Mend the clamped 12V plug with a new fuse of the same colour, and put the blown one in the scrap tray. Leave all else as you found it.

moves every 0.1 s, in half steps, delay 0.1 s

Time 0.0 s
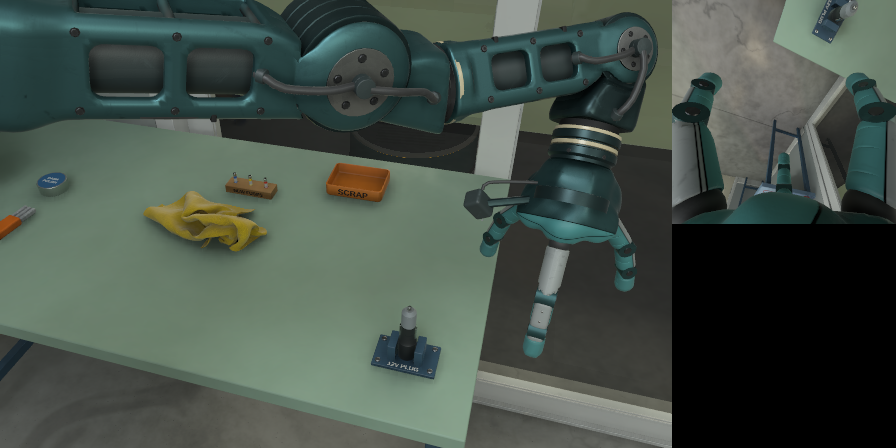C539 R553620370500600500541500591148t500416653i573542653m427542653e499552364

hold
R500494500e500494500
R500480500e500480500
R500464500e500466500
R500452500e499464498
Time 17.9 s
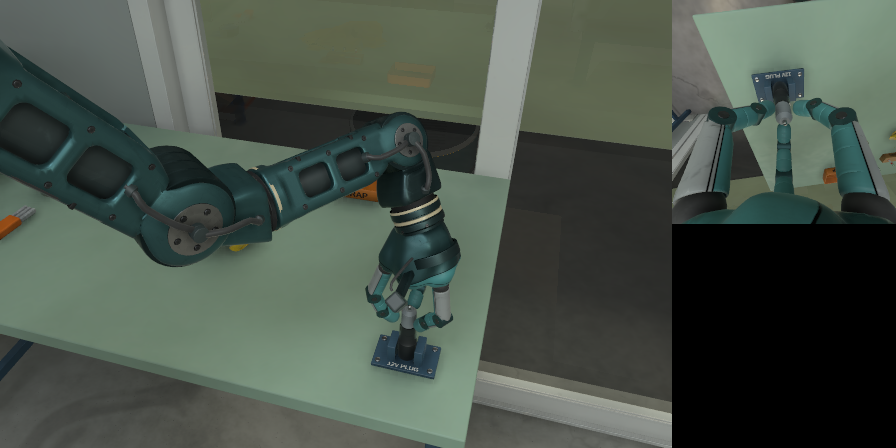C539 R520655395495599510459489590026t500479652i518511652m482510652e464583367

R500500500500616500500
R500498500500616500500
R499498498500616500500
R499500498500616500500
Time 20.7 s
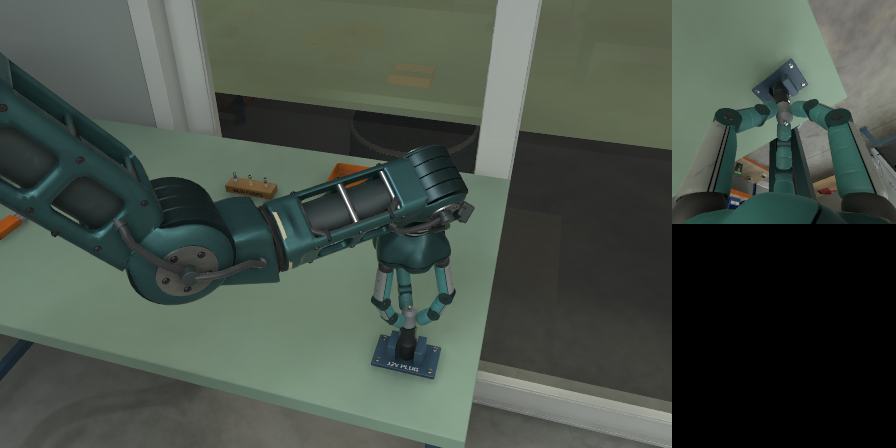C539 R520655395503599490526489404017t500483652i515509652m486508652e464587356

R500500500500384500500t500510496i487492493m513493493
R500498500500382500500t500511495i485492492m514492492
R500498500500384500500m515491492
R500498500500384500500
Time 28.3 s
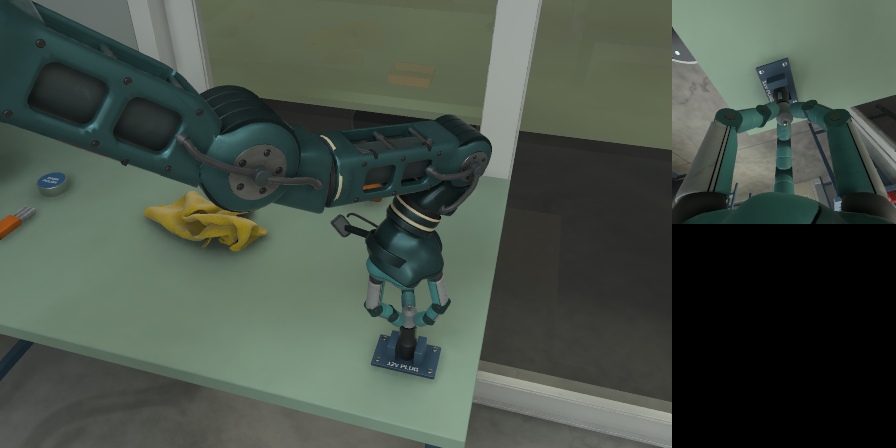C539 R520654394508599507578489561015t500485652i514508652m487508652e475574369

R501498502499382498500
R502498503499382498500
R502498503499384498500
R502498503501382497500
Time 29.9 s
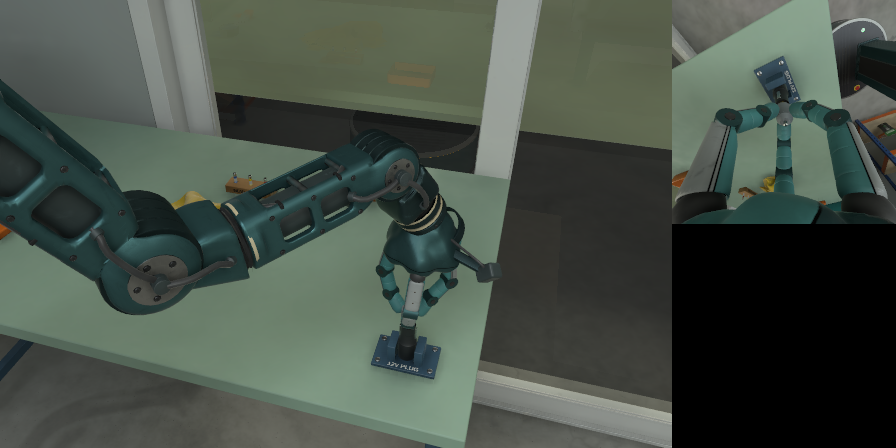C539 R520653394490599496406489468015t500485652i514508652m487508652e453593356

hold
hold
R501494502
R500488500
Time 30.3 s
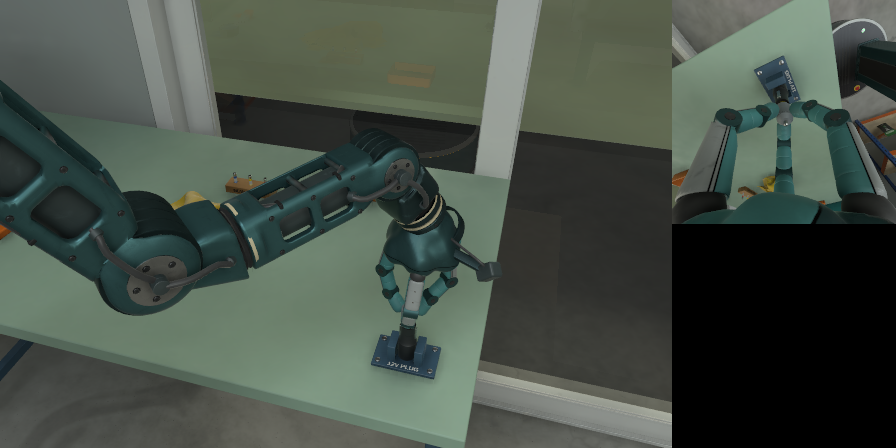C539 R520653395490599496406489468015t500484652i514508652m487508652e453593356

R498478501
R492472503
R481468511
R466470518
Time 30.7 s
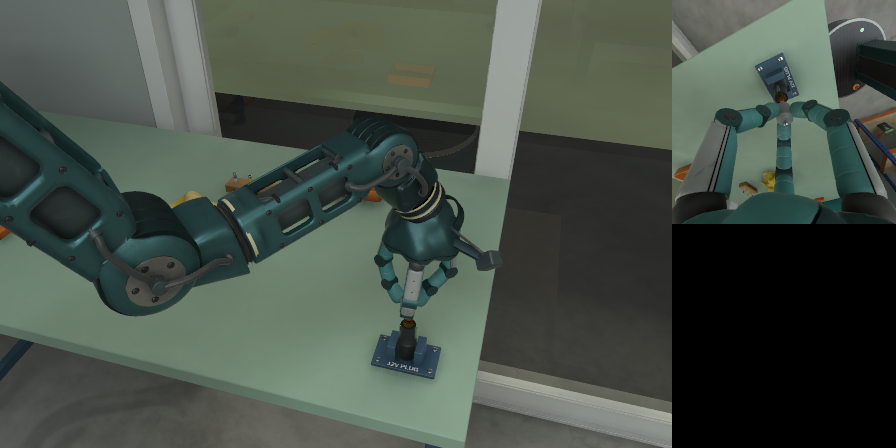C539 R518647395490599497406489468015t500484652i514508652m487508652e452593356

R450480530
R434490538
R425500542
R425510542
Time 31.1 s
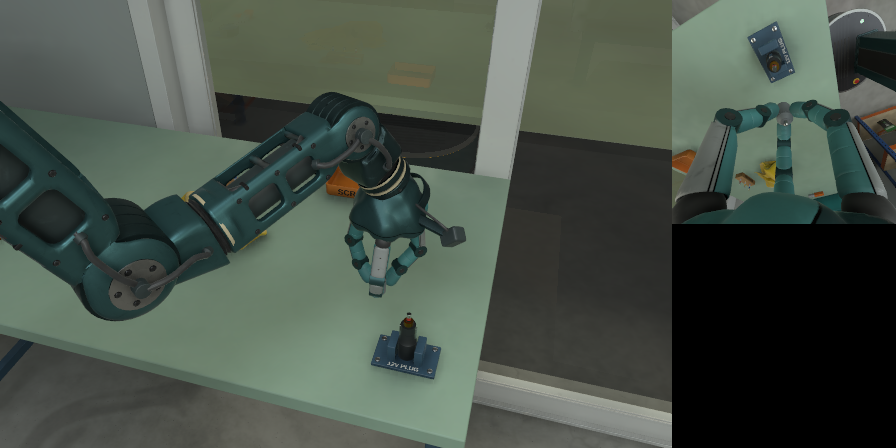C539 R506645403490599496406490468015t500484652i514508652m487508652e445596357

R437528536
R454548524
R473572514
R487586506
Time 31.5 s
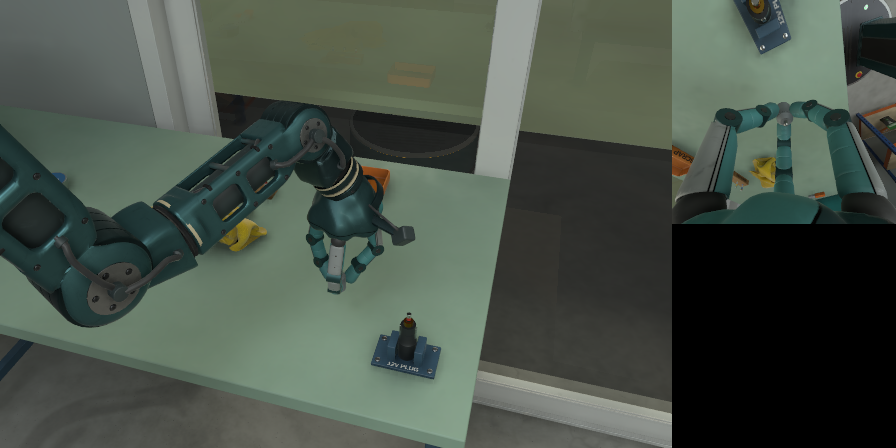C539 R495654408490599496406489468015t500484652i514508652m487508652e440597357

R495586503t500509496i488493493m512492493
R499574503t500510495i486492492m514491492
R501554502t500512494i485491491m516490491
R500536500i484491491m516490490
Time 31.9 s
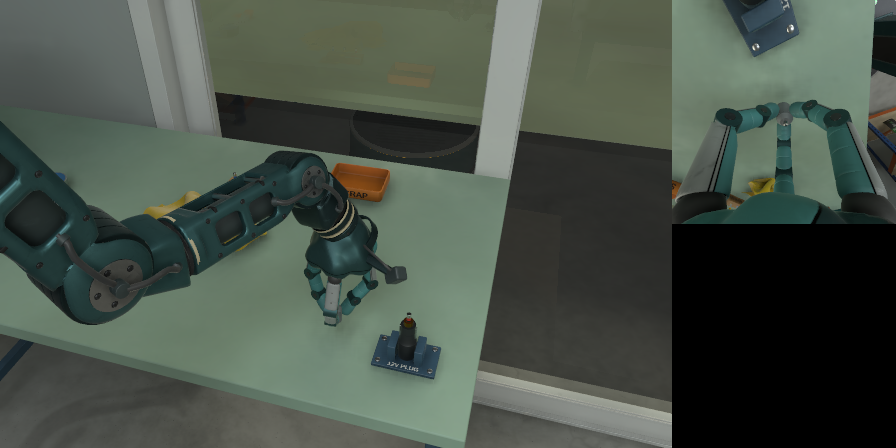C539 R495670409489599496406489468015t500485652i514508652m487508652e441597358

R499520498t500510495i487492492m514491492
R500510500t500508496i489493494m511493494
R500504500m511493494
Rm511493494
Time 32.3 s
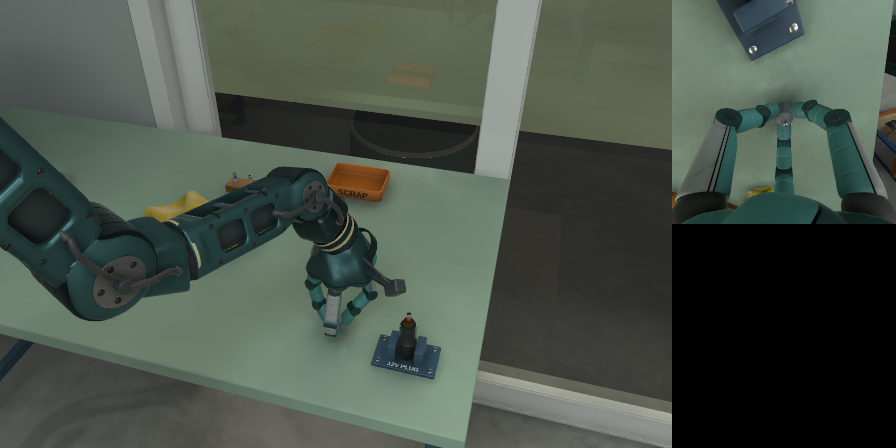C539 R495673409490599496406489468015t500484652i514508652m487508652e441596358

Rm511493494
hold
Rt500507497i492495496m509494496
Rt500502499i497498499m503498499
R500500500500502500500t500499500i501500500m499500500
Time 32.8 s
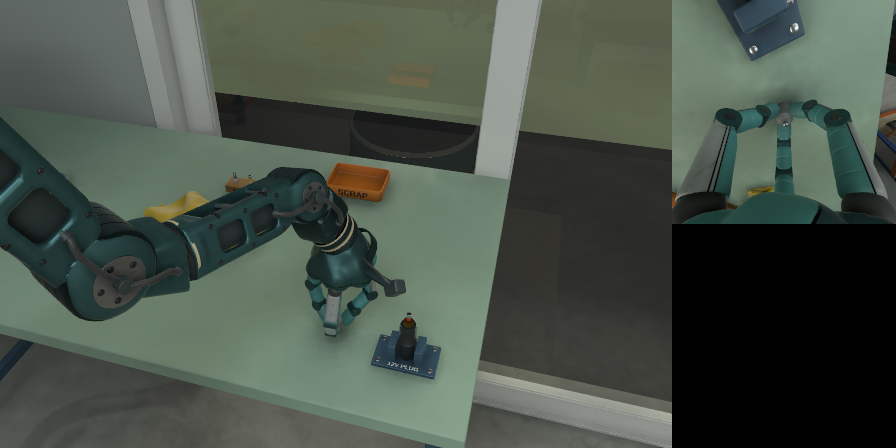C539 R495673409490599496406489468016t500484652i515508652m486508653e441596358

Rt500499500
R500498500t500498500i501501500m499501500
R500492500t500498500i502501500m498501500
R500484500t500495500i504502500m495503500
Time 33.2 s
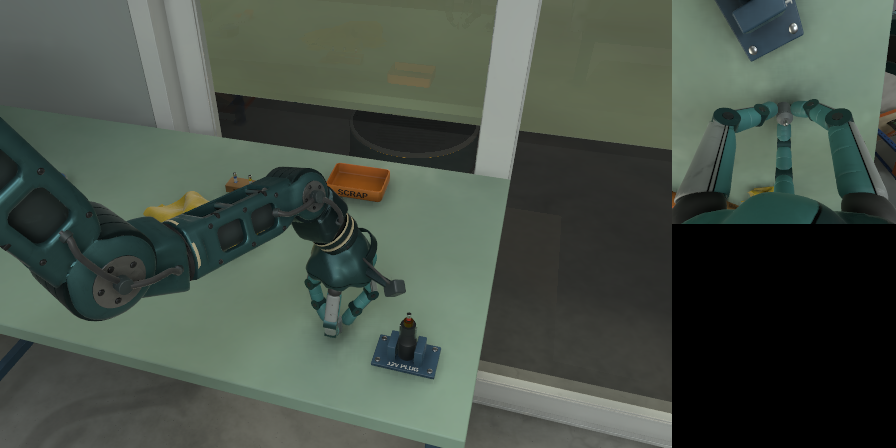C539 R495672409490599497406489469020t500482652i516509653m484509653e441596358

R500468500m495503499
R499450498
R503432498500502500500
R509422496500504500500t500499500
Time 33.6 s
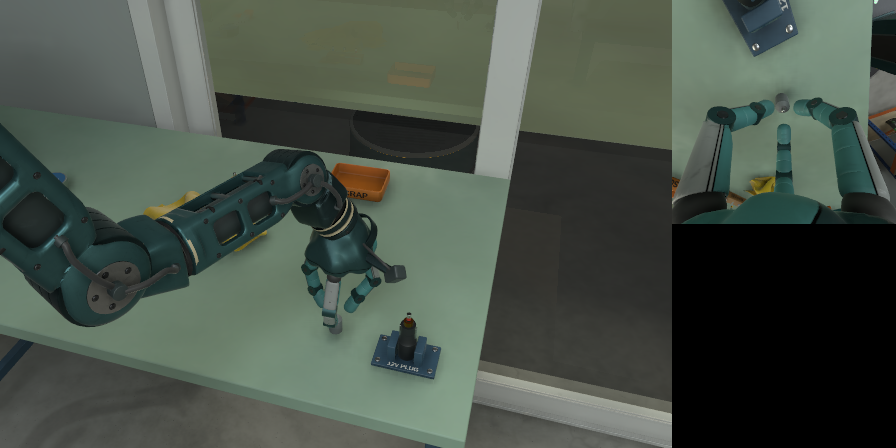C539 R495662408490599497405490469029t500478652i520511653m480512652e439597357

R524424486501508497500
R543438475501514494500
R566458462501522494500
R579474456502528492500
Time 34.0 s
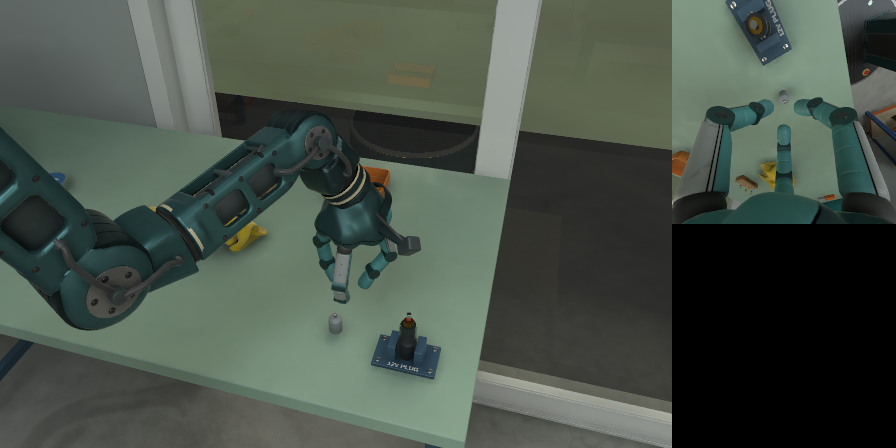C539 R501650405493600498403493476030t500477652i520511653m479512652e440597356

R580486455500528490500
R569492460500526490500
R550494470500518493500
R531496481499512496500
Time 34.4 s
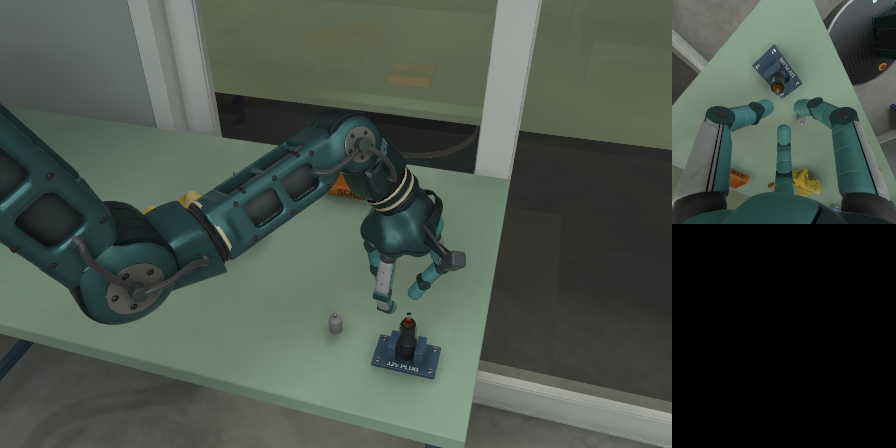C539 R518647395499600500400499496030t500477652i520511653m479512652e448595356

R514498493
R505500497
hold
hold
R498510501t500502500i497498500m502499500
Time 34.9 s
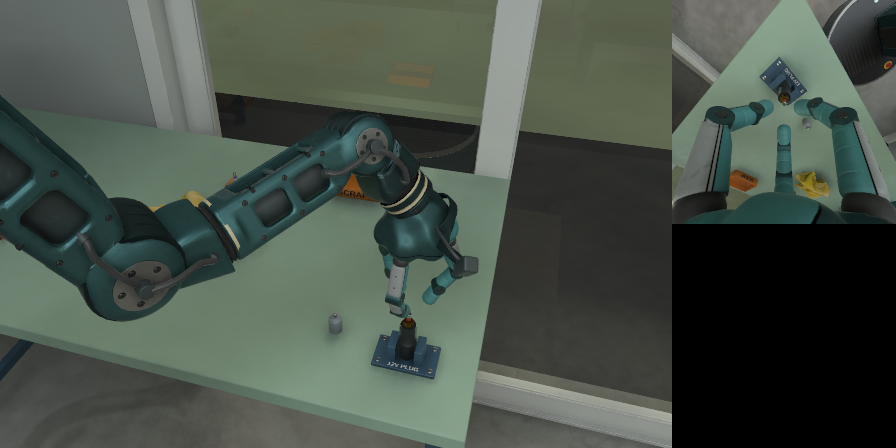C539 R520647394500600500400500499030t500477652i520511653m479512652e449594356

R498522501t500504500i495497500m504498500
R500532500t500504500
R500534500t500504500i495497500m504498500
R500530500t500504500i495497500m504498500
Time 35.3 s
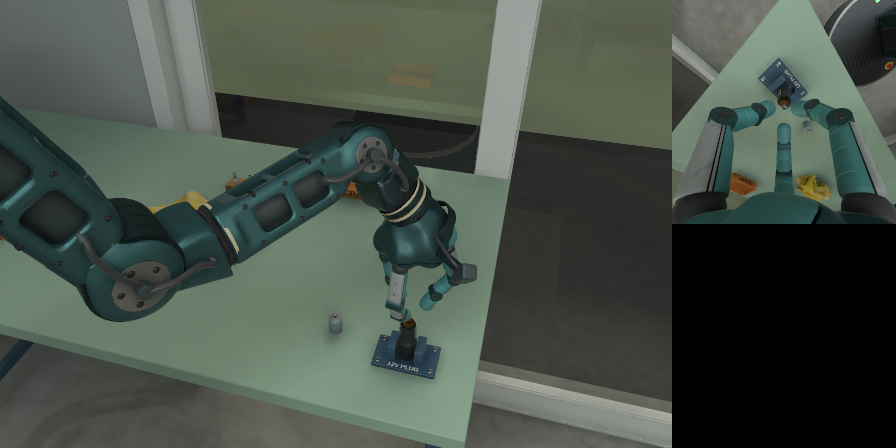C539 R520652394499600500400499499021t500481652i515509653m483510652e449595356

R499522498t500504500i495497500m504498500
Rt500504500i495497499m504498500
R500502500t500504500i495497499m504498500
Rt500504500i495497500m504498500
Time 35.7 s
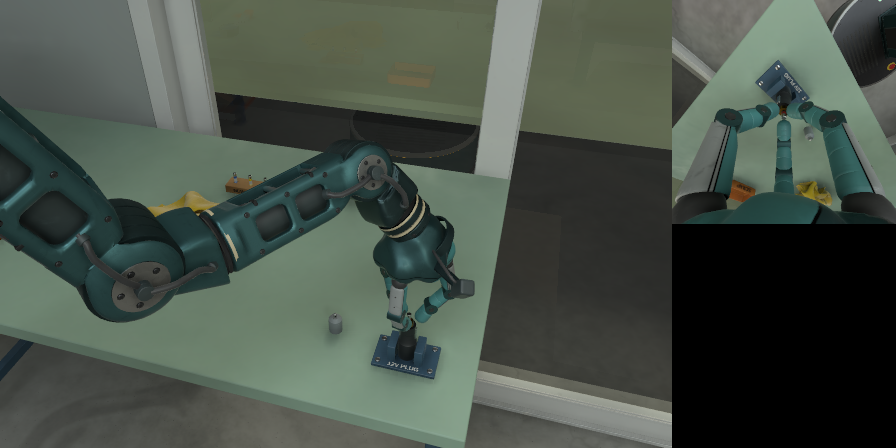C539 R520655394499600500400499499011t500485652i510506652m487508652e449595356

Rt500504500m504498500
R500500500500498500500t500504500i501500500m504498500
Rt500504500m504498500
Rt500501499i496498498m502499499
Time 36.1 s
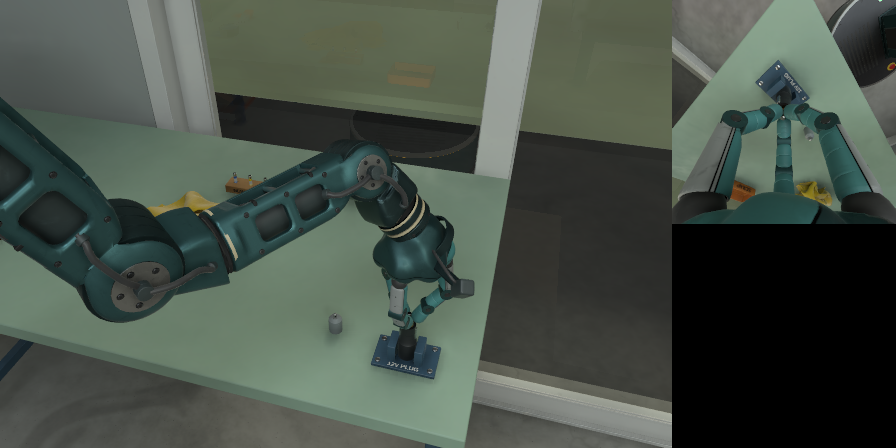C539 R520655394500600500400500498004t500489653i508505653m490506653e449595356

R500500500500498500500t500504497i490495495m506497496
R500496500t500506496i487493494m509495494
R500490500i490494495
R500478500
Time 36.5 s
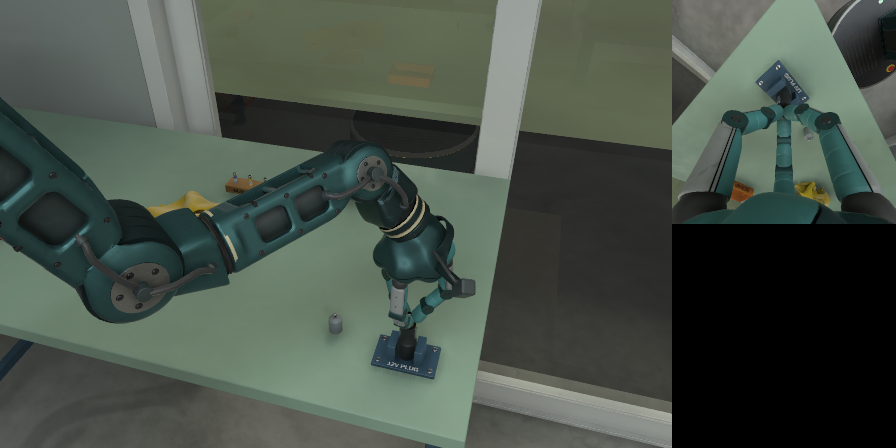C539 R520655394500600500400500497002t500490652i506504652m491505652e448595356

R499470503
R494466509502498499500
R488466518502494499500
R475472531502488499500
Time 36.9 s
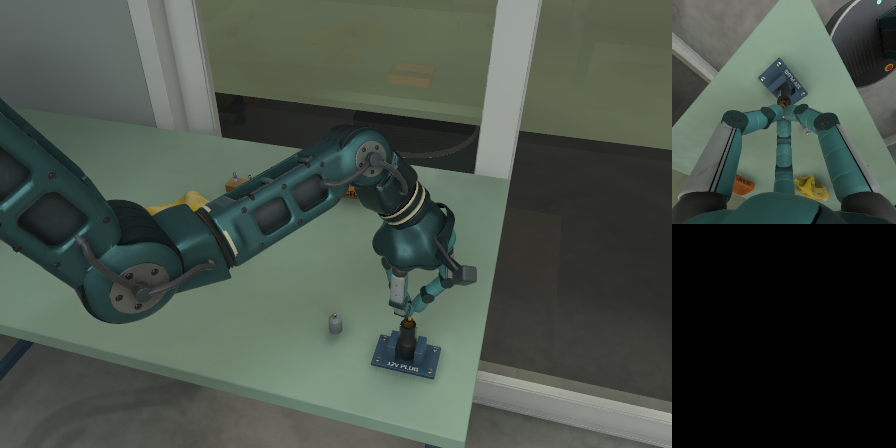C539 R519649395500600501400500496001t500490652i506504653m491505652e448595356

R463480549503482498500
R450492566508476497500
R442498578509472496500
R438502583508470494500
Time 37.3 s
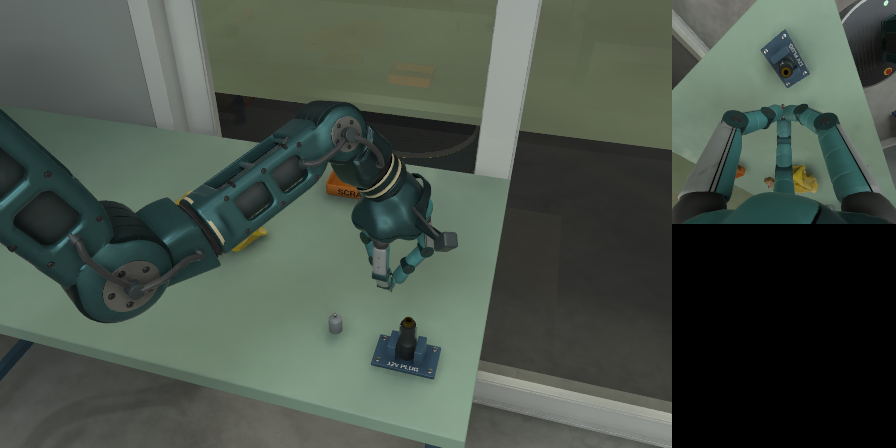C539 R511645406502600504402503482001t500490652i506504653m491505652e443596357

R438502586508470494500
R436504587508470494500
R435504586508470494500
R437504585508470494500
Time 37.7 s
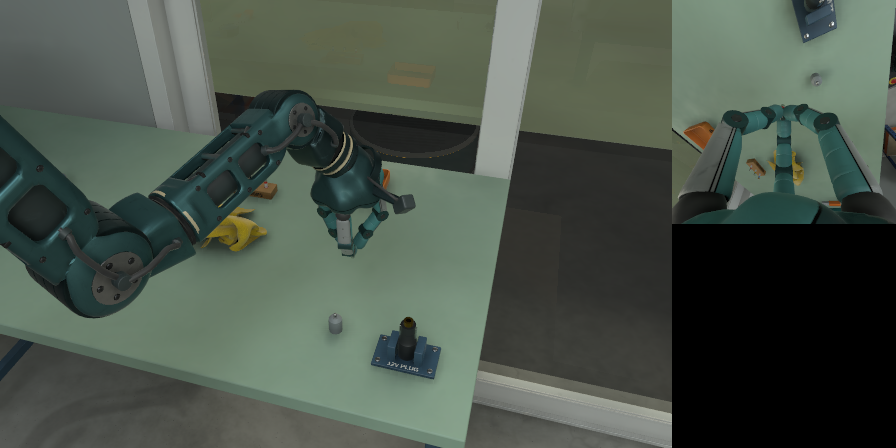C539 R498646425505599510408508461001t500490652i506504653m491505652e438596360

R438502586508468494500
R438502586507468493500
R438502586507470493500
R438504583507470493500
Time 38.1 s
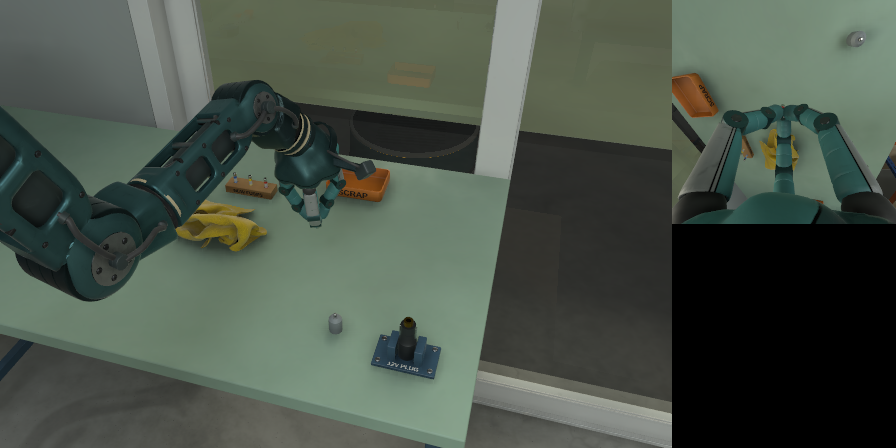C539 R485646443507598516420515442001t500490652i506504653m491505652e435595366

R440502582509472492500
R446502573507474493500
R454502561505478494500
R468502541504484495500
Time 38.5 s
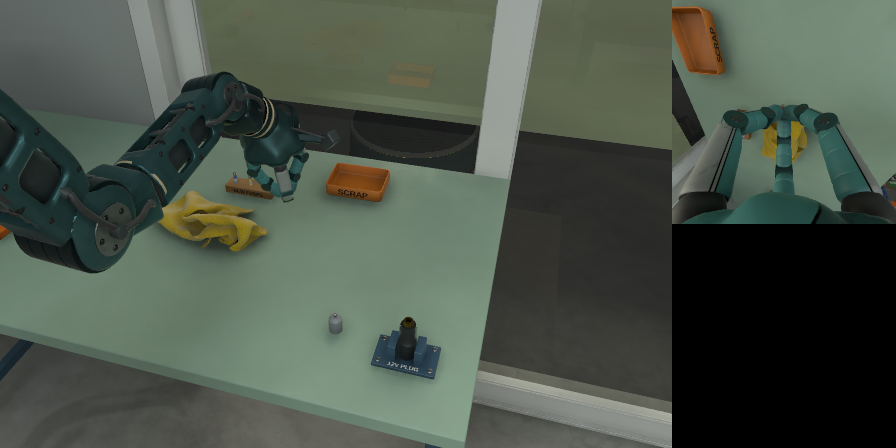C539 R473647459509597522433522429001t500490652i506504653m491505652e433593372

R480500528502490496500
R492500513502496499500
hold
hold
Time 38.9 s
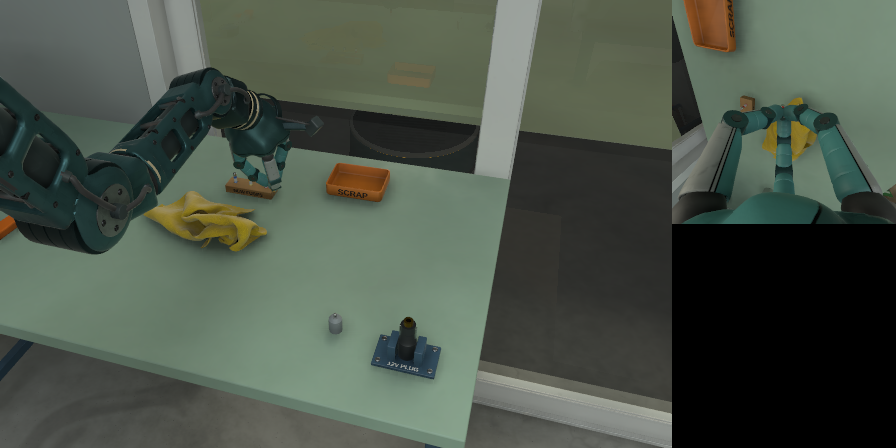C539 R469647464509597524438524425001t500490652i506504653m491505652e433592374

hold
hold
B501500500
B508500498
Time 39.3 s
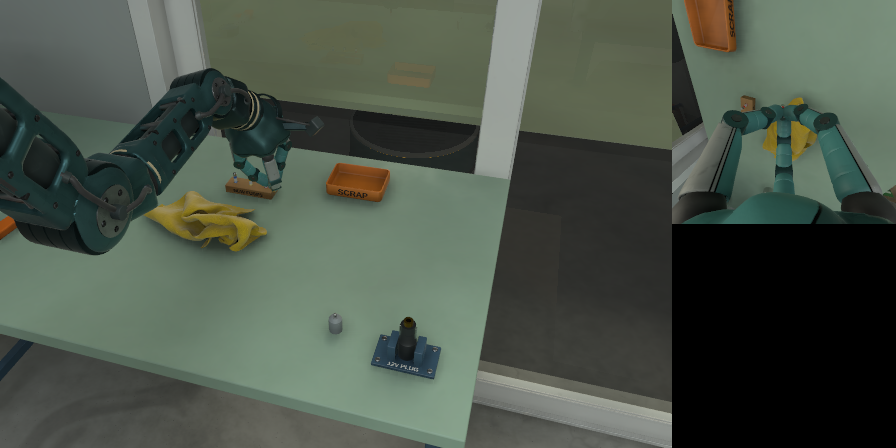C539 R470647464509597524438524425001t500490652i506504653m491505652e433592374

B521500493
B536500488
B549499484
R505508511 B558499481
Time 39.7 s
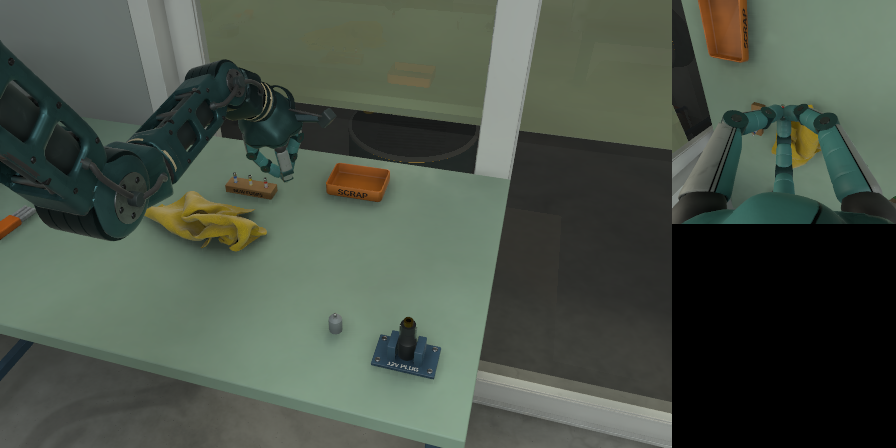C539 R479647473510596524436525427001t500490652i506504653m491505652e440592385

B562499480
B562499482
B556499483
B547499485
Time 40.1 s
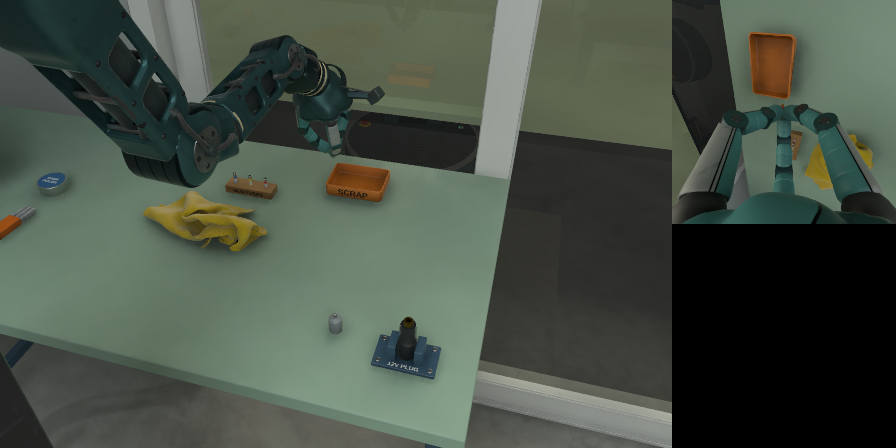C539 R499648493511597523432524431001t500490652i506504653m491505652e454592406

B534500489
B519500495
hold
hold
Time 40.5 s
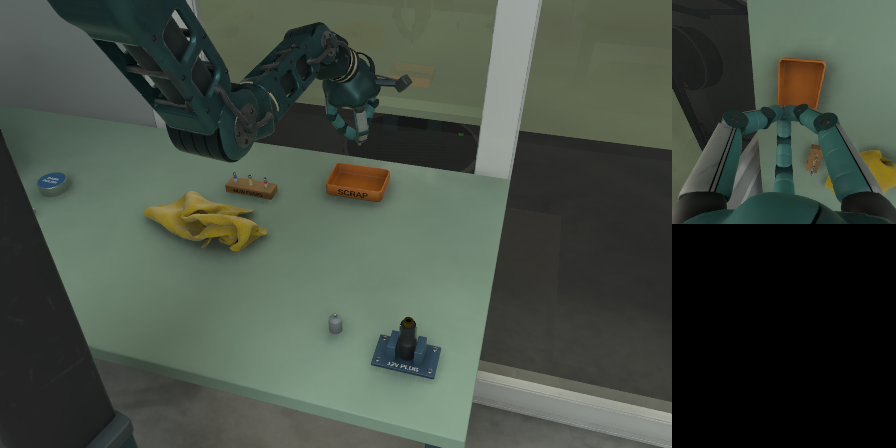C539 R507648500511597522431524432001t500490652i506504653m491505652e460592414

hold
hold
hold
hold
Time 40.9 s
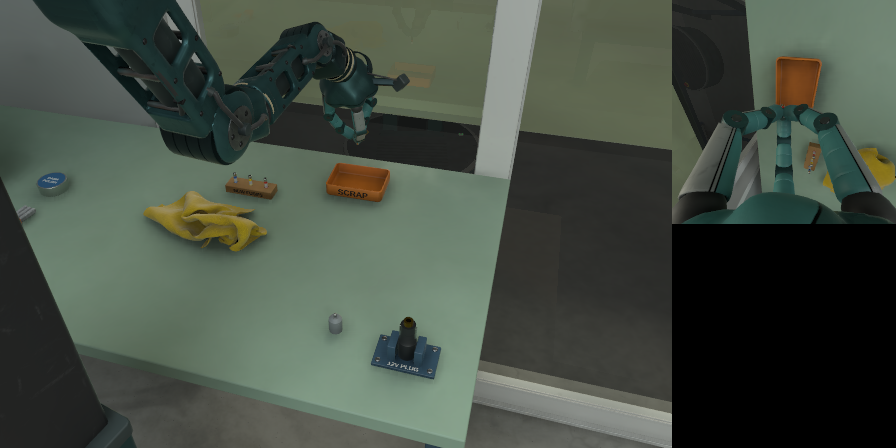C539 R506647499512597523431525432001t500490652i506504653m491505652e460592414

R501510502
R502516499
R502530499
R504544502
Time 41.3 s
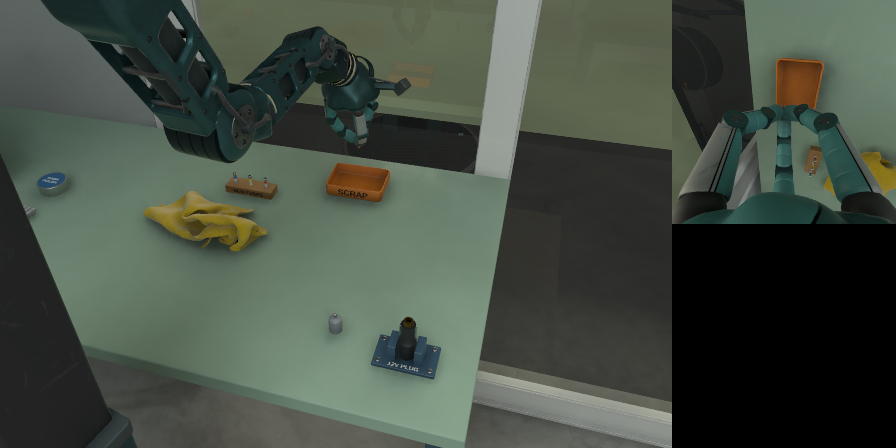C539 R506651499512597523431524432001t500490652i506504653m491505652e461592415

R505558503
R507562505i492494495m508494495
R505558503500502500500
R504548502i491494494m509494494
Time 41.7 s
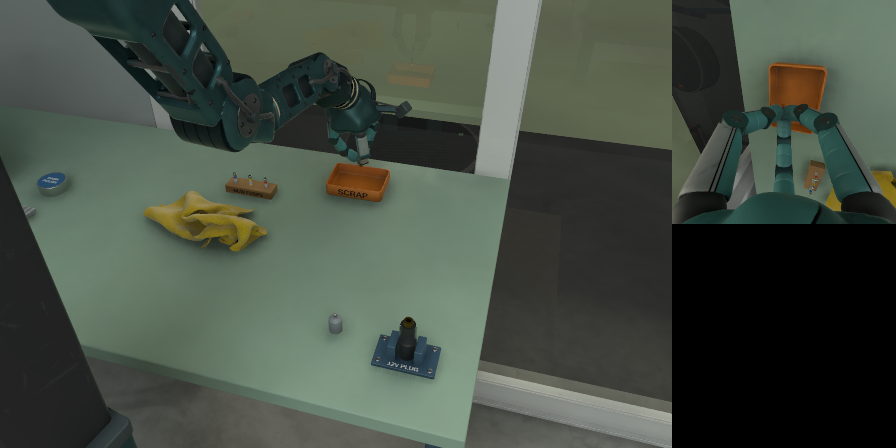C539 R508663500512597523430524432001t500490652i506504653m491505652e463589419

R500536500i492494495m508494495
R499526498i492494495m508494495
R500516500i492494495
R500510500i492494495m508494495
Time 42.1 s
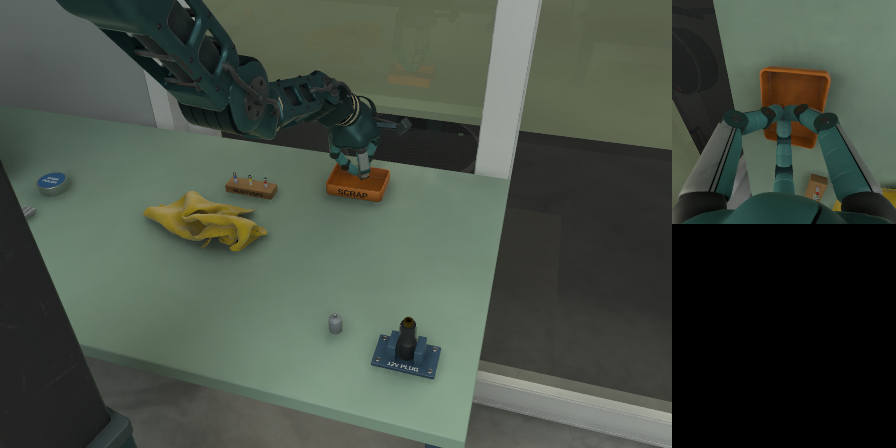C539 R507669500512597523430524433001t500490652i506504653m491505652e464586422

R500504500i492494495m508494495
Ri492494495m508494495
Ri492494495m508494495
Ri492494495m508494495
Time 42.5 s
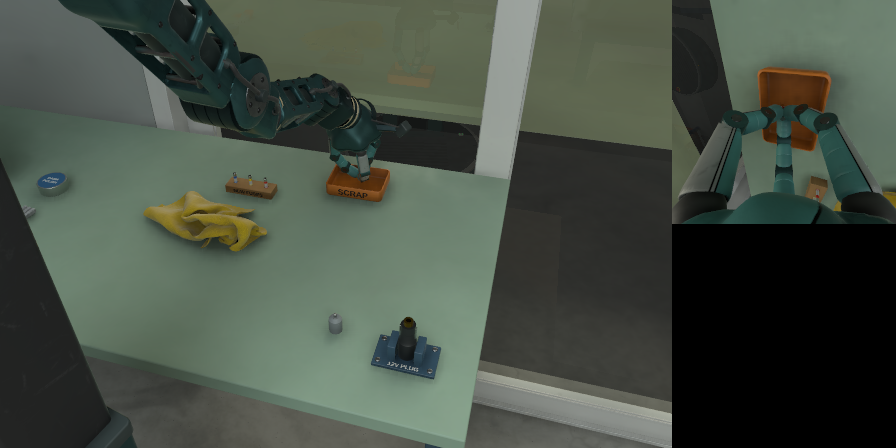C539 R507669500512597523430524433001t500490652i506504653m491505652e464586422

Rt500504498i494495496m506496496
Rt500501499i498498499m502499499
R500500500500498500500t500499500i501500500m499500500
R500498500t500499500i501501500
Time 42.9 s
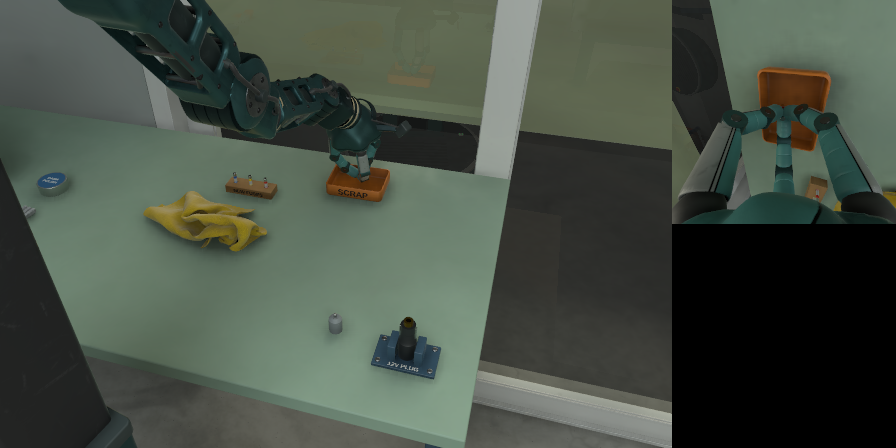C539 R507669500512597523430524432003t500489652i507504653m491505652e464586422

Rt500498500i502501500m499501500
R500498500500498500500t500498500i502501500m498501500
R500496500t500497500i503502500m497502500
R500490500t500498500i505503500m498501500
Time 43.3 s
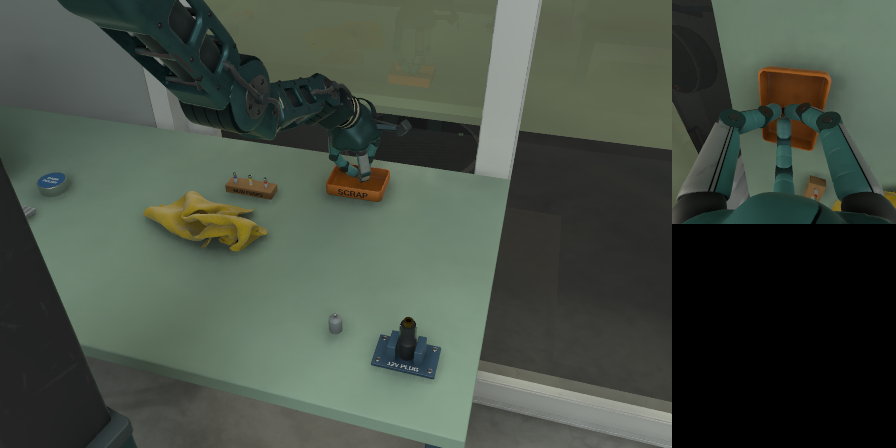C539 R507669500512597523431525432008t500487652i509505653m489507652e464587422

R500482500
R494468500499498498500
R486456499497498500500m499500500
R465454496493494501500
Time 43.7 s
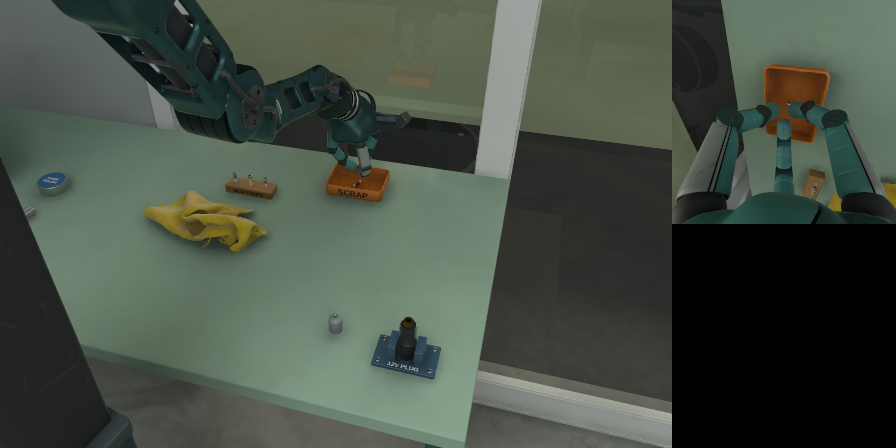C539 R507664500512597523432525431013t500486652i513508653m488507652e463588419

R444460495490488503500
R421474494487484503500t500499500
R407486495485482504500
R397494493483480504500
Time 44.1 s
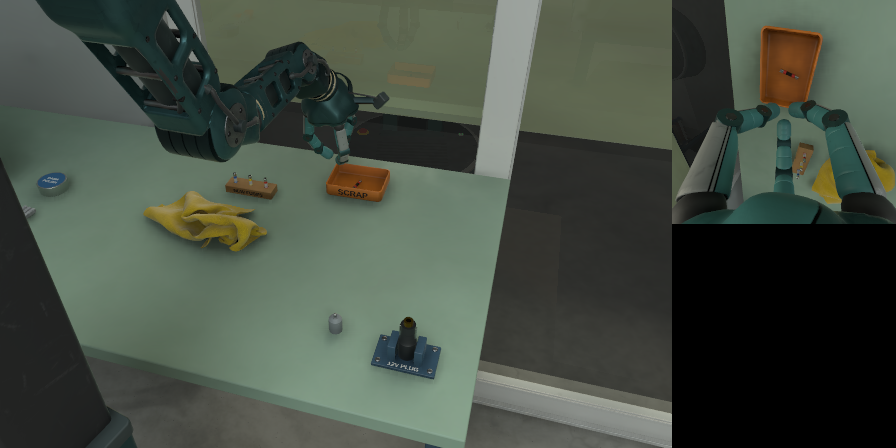C539 R491657499508599515439517422014t500485652i513508653m487508652e456593414

R395498494482478507500
R400502493482478507500
R408504494485482507500
R424512494490486506500
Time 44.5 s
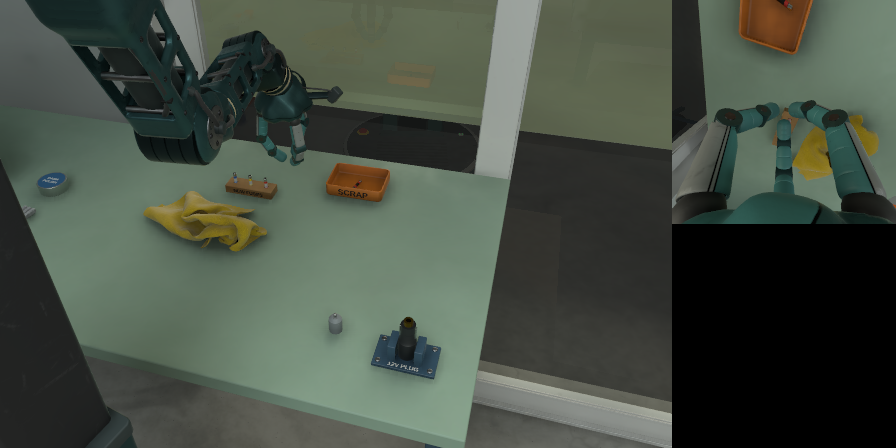C539 R470657497503600504451505413014t500485652i513508653m487508652e450593414

R445516497491488505500
R469518497
R486514499
hold
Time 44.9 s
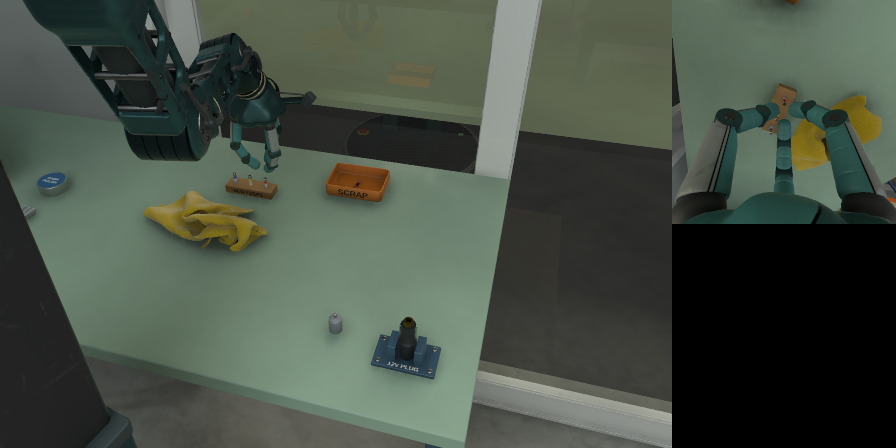C539 R462660496501600500456500410014t500485652i513508653m487508652e448593415

R500502500
hold
hold
R501504502
R501510502
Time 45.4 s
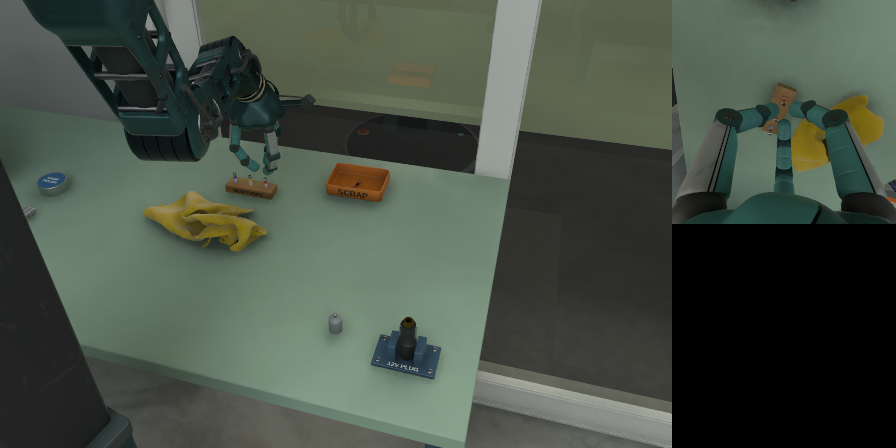C539 R462661496500600500456500410014t500485652i513508653m487508652e448593415

R501520502
R501526502
R500528500
R500526500
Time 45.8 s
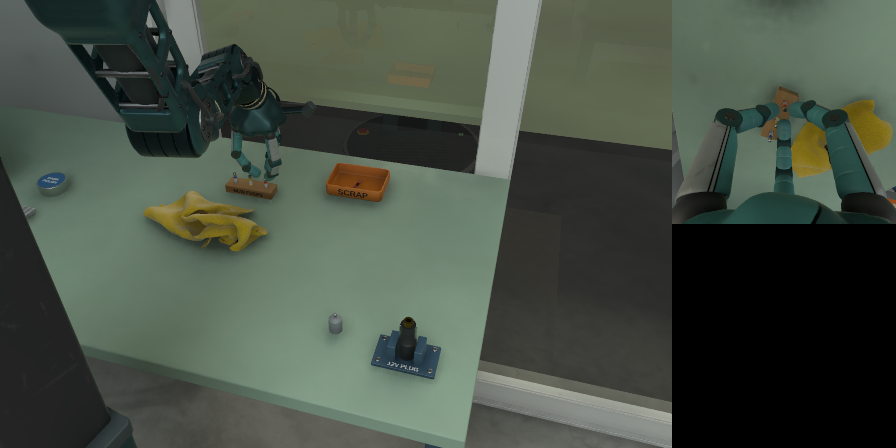C539 R462666496500600500456500410014t500485652i513508653m487508652e448592417

R500520500
R500512500
R500506500
hold
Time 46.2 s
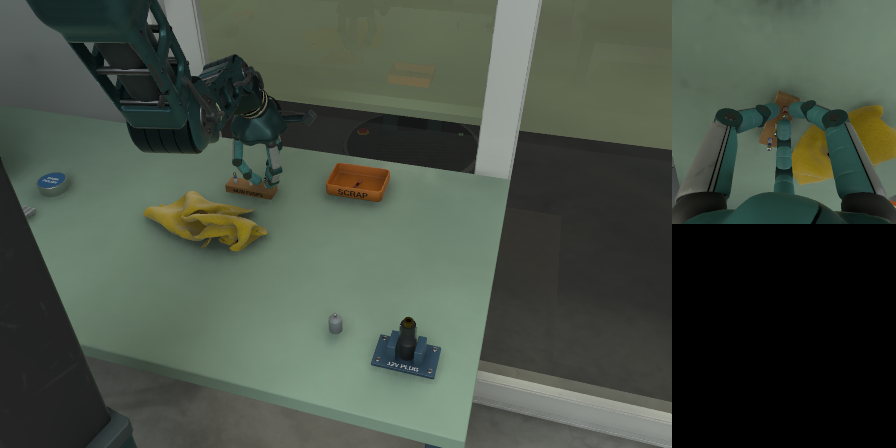C539 R462669496500600500456500410014t500485652i513508653m487508652e448592418

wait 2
Rt500504500i495497499m504498500
hold
Ri495497500m504498500
R500500500498498501500t500504500i496498500m504497500
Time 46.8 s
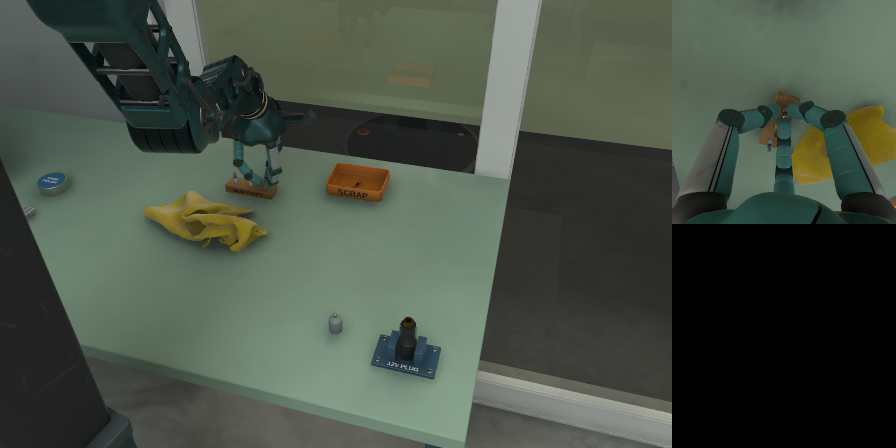C539 R462669496500600500456500410007t500488652i510506652m490506652e448592418

Ri496498500m504497500
Rt500500501i499499499m501499499
R502496499t500502498i494497496m505497496
R502490499t500506496i490494493m510494493
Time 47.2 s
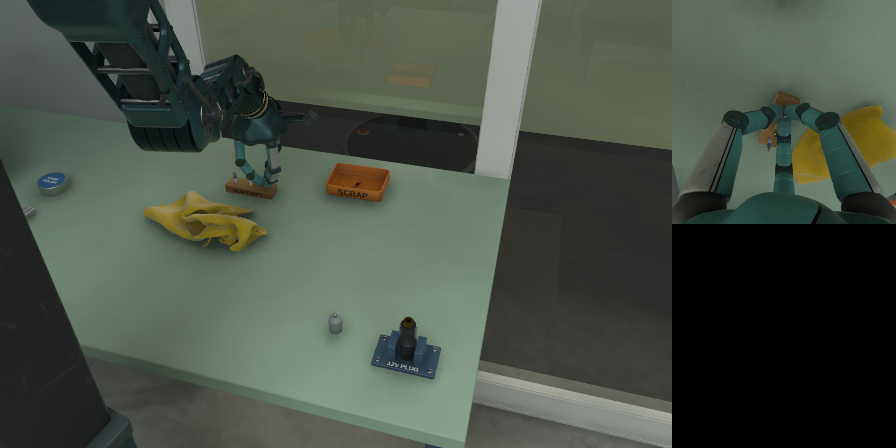C539 R462669496500600499456499410004t500489653i508505653m491505653e448592418

R500476500t500509494i487493492m512493492
R500462500
R503444497t500508496i489493493
R509432492500502500500
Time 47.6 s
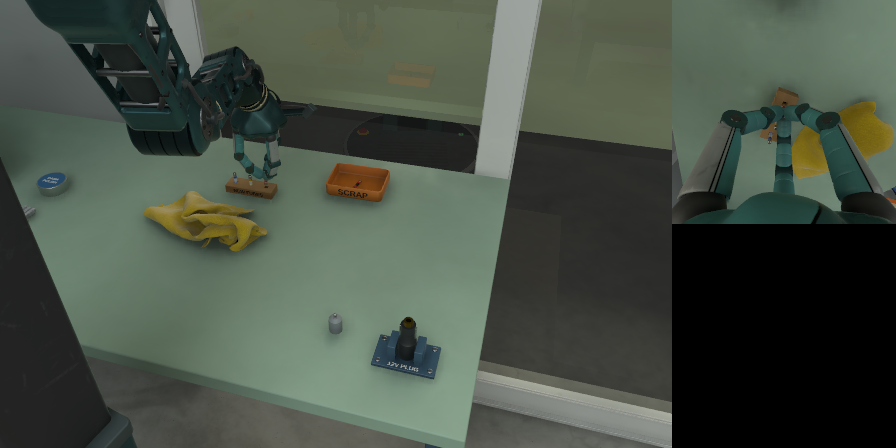C539 R462663496500600500456500410001t500490651i507504652m492504652e448593416

R524434482500510500500
R542446469500518500500
R563468454500524500500
R578484444500530500500
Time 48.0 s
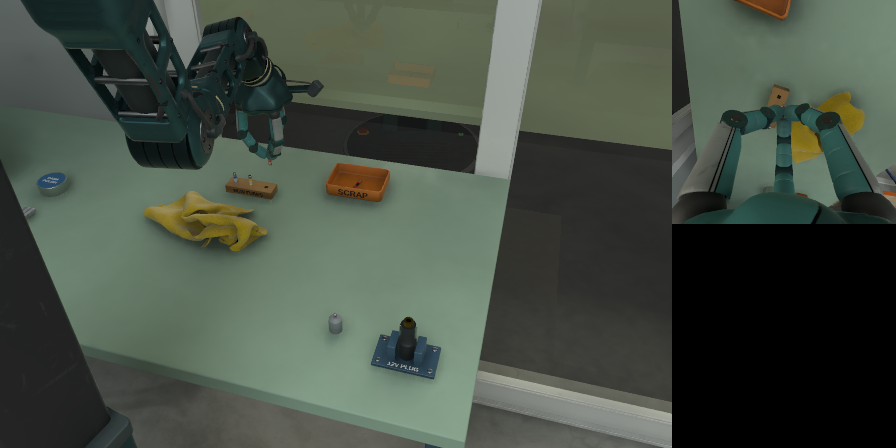C539 R469650492500600500449500414001t500490651i507504652m492504651e450595410

R588496436498534501500
R591498434498534501500
R591500434499534498500
R591502434499536498500
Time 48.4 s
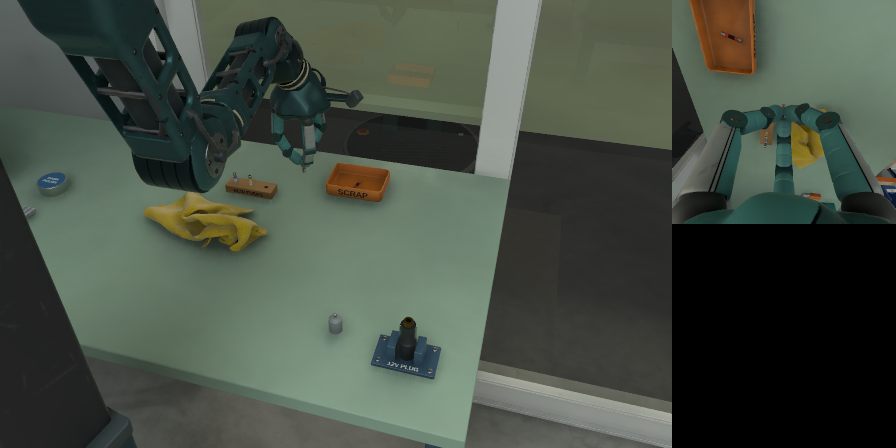C539 R487649479499600500430499429001t500490651i507504652m492504651e454597403

R592500435499536498500
R591500434499536498500
R591500434499536498500
R591500434499536498500
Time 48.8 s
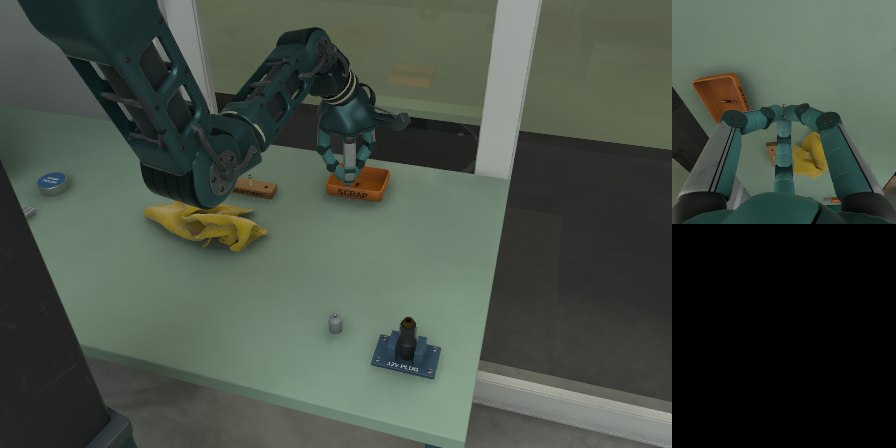C539 R503649467499600500416499446001t500490651i507504652m492504651e457598400

R593500434500534500500
R592500435500534500500
R591500434499536498500
R591498434499536498500
